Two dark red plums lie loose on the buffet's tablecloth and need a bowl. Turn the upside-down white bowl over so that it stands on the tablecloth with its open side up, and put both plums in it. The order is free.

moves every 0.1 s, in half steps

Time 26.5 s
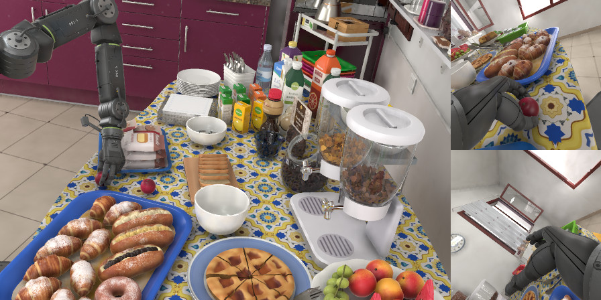C529 R394619419592484535535496406080t513490603i518589604m503590605r489590602l476588586e292679437 L429701545473595484453501588034t513485604i520439605m505437605r492466549l482466544e413598609

L506428495502486496500
L513404494502480496500m500507498r500499499l500499499
L521394490502474496500
L535400483502470493500
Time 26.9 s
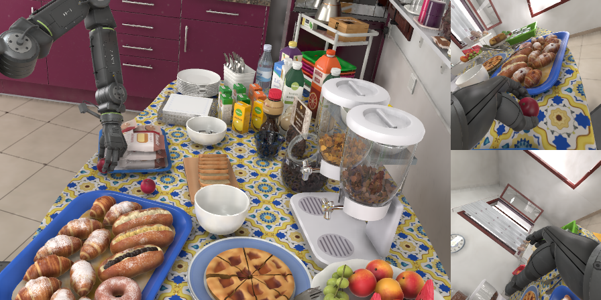C529 R394619419592484535535496406080t513490603i518589604m503590605r489590602l476588586e292679437 L432687544477596483444501583034t513485604i520439605m505437605r492465548l482465543e407586608

L555420475502466493500
L575442468502464493500
L595464461504460492500r500499499
L609480455502458490500e557514480
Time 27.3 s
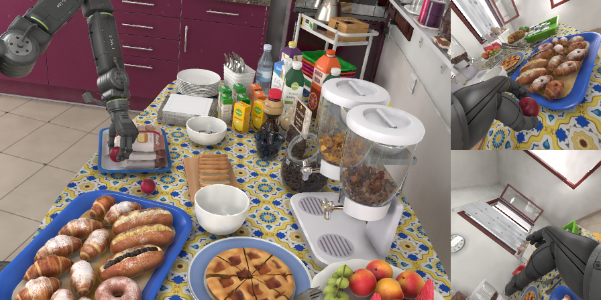C529 R394619419592484535535496406080t513490603i518589604m503590605r489590602l476588586e292679437 L443676540485597481429502570034t513485604i520439605m505437605r492465547l482465543e407579605

L616490451504456489500e571526476
L619492449504454489500e576532472
L619494449504454489500e578538468
L619494449504454489500
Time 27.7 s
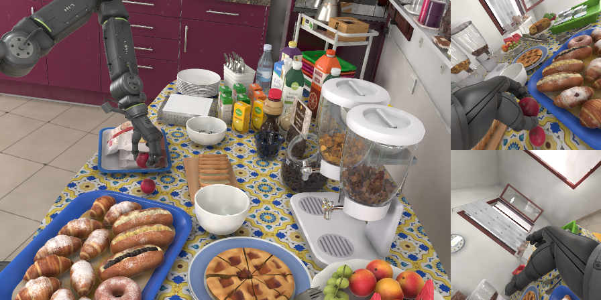C529 R394619419592484535535496406080t513490603i518589604m503590605r489590602l476588586e292679437 L463675531494598481413504550034t513485604i520439605m505437605r492464547l482465542e420583600

L619494449504454489500
L619494449504454489500
L619492449504454489500
L621492447502456487500
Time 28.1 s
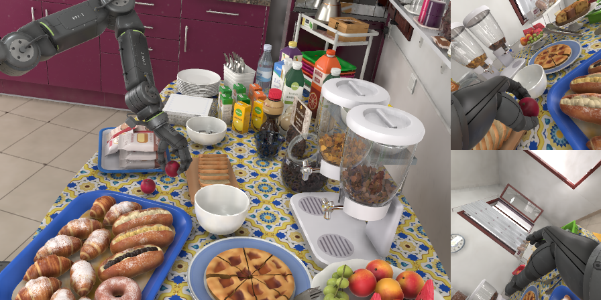C529 R394619419592484535535496406080t513490603i518589604m503590605r489590602l476588586e292679437 L484674523504599483404508526034t513485604i520439605m505438605r492464547l482465542e432593594

L621494447504456489500
L619494449504456489500
L613494451504456489500
L600496457504460489500
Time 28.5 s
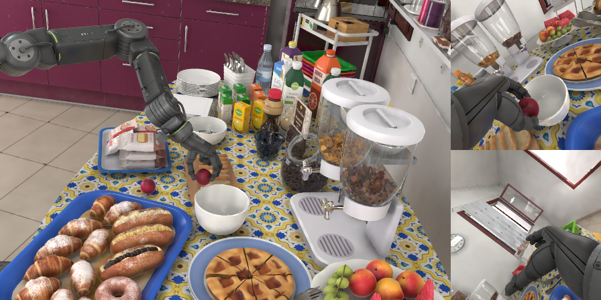C529 R394619419592484535535496406080t513490603i518589604m503590605r489590602l476588586e292679437 L505674515513598488401513502034t513485604i520439605m505438605r492464547l482465542e442613586

L575496465504470492500
L547498475503480495500
L524498488
L509498495500494497500
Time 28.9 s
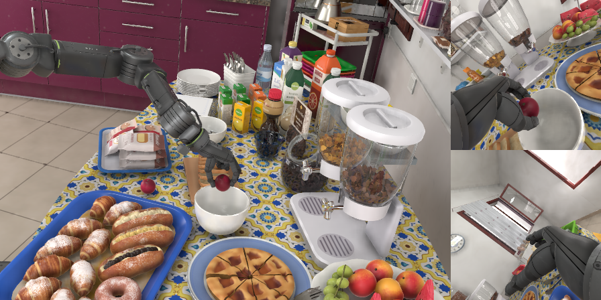C529 R394619419592484535535496406080t513490603i518589604m503590605r489590602l476588586e292679437 L515673510517598492402516489034t513485604i520439605m505438605r492464547l482465542e446625577

hold
hold
hold
L497508500
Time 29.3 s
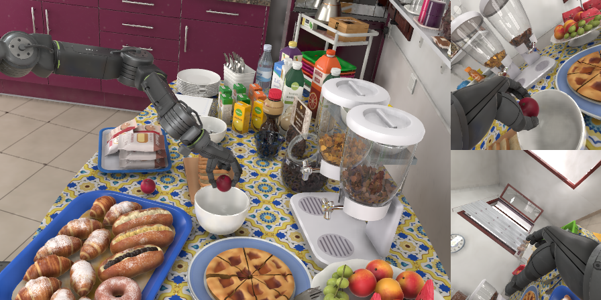C529 R394619419592484535535496406080t513490603i518589604m503590605r489590602l476588586e292679437 L516674510518598492402517487034t513485604i520439605m505438605r492464547l482465542e446626576

L497520500
L498544501
L498564501
L498580501
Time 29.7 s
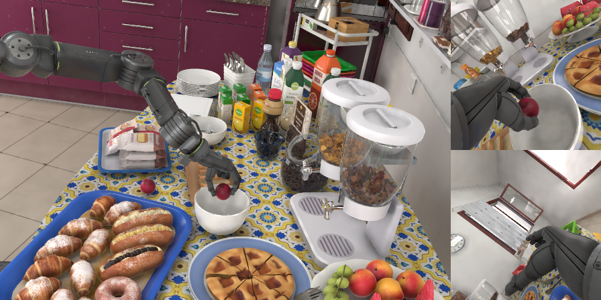C529 R394619419592484535535496406080t513490603i518589604m503590605r489590602l476588586e292679437 L516682510518598492402517487034t513485604i520439605m505438605r492464547l482465542e446628575

L501582502
L498576501
L498566501t500491499i500503500m500505499
L496552501t500497500i500501500m500502500
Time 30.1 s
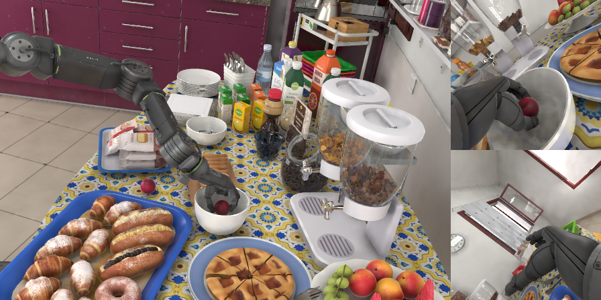C529 R394619419592484535535496406080t513490603i518589604m503590605r489590602l476588586e292679437 L517694510518598492402517487035t513485604i520438605m505437605r492464547l482465542e446634573

L497540500t500501500i500499500m500499500
L497524500t500501500i500499500m500499500
L498512501t500501500i500498500m500498500
L497504500t500502500i500497500m500498500
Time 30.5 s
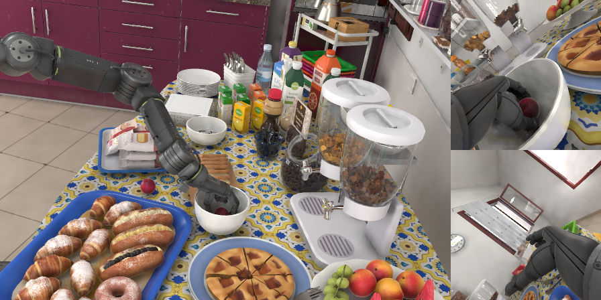C529 R394619419592484535535496406080t513490603i518589604m503590605r489590602l476588586e292679437 L517699510518598491402517487039t512487605i520437605m505435606r492464547l482465542e445637572

Lt500505500i500494500m500494500r500501501l500500501
Li500494500r500502503l500501503
Lt500503500r500501505l501502505
Ll500501503
